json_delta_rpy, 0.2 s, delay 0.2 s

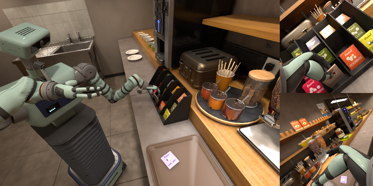R 452 35 1257, 29 94 -18, 96 -30 0, 81, tips 13 -10 103, 18 89 104, 3 90 105. L 453 467 891, 27 6 -96, -66 -71 -23, 8, tips 13 -30 104, 20 -51 105, 5 -50 105. Camera 811 -168 1478, -50 63 -60, 83 55 -11

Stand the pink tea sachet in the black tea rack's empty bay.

{"right": {"position": {"x": 0.0, "y": 0.1, "z": 0.0}}, "left": {"position": {"x": 5.9, "y": 5.0, "z": 2.9}, "rotation": {"roll": 4.6, "pitch": -2.1, "yaw": 0.4}, "grip": 0.22}}
